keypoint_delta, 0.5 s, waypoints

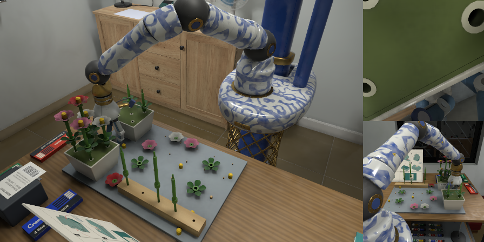R -255 610 730, 0 100 0, -9 0 -100, 52, tips 0 34 130, 30 16 148, -30 16 148. Base. Camera 1426, 0 60 80, 100 1 0

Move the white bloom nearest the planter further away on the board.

R512410501499500485500499515t500500501i496499499m504500499
